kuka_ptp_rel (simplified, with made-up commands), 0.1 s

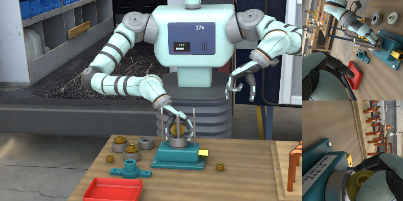R joints 52 35 -56 102 62 -56 -15, 501 -2 79, 54 3 -84, 1 100 3, 53, tips 13 6 104, 17 71 105, 3 70 105. L joints 59 63 -38 97 121 -77 -41, 533 191 237, 42 -4 -91, 8 100 0, 37, tips 13 -5 105, 13 -73 105, 5 -37 62. Torso joints 300. Base. Camera 1831 192 673, -93 -19 -32, -19 98 -4

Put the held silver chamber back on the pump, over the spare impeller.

R: PTP_REL {A1 0.42, A2 0.03, A3 -0.33, A4 -0.28, A5 0.69, A6 -0.13, A7 -0.62}
R: GRIP(37.8)
R: SET_thumb({thumb_x -0.7, thumb_y -8.5, thumb_z 1.0})
R: SET_index({index_x 0.0, index_y 5.0, index_z 0.4})
R: SET_middle({middle_x 0.2, middle_y 1.7, middle_z 0.3})
L: GRIP(37.5)
